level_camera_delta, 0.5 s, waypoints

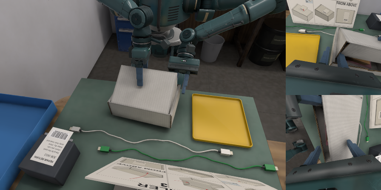R -6 456 510, 1 96 -26, -19 -26 -95, 85. L 129 488 470, -22 56 -80, -95 8 31, 24. Base. Camera 585, -1 74 67, 100 1 0

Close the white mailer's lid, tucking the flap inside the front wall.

R513511503482513510490 L504514500500500507501 B500500500
